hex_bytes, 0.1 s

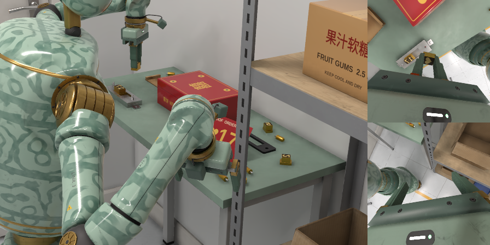R 59 601 1078, 18 84 51, 94 0 -33, 110. L -143 629 1894, 0 100 -3, -30 -3 -95, 23. Base. Camera 1581, 1 40 91, 100 -2 0

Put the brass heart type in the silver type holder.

8008008008008008000007427A78347F58068F4FF2800800800
